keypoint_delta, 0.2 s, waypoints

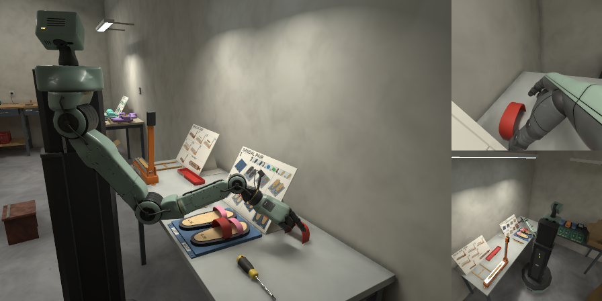R 257 560 1026, 55 74 40, 59 0 -81, 74, tips 19 -7 149, 20 119 150, 8 52 89, -13 49 79. Base. Camera 644, 0 26 97, 100 -1 0

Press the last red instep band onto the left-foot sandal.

R501503501501500500501500499t500500500i500500500m500500500r500500499
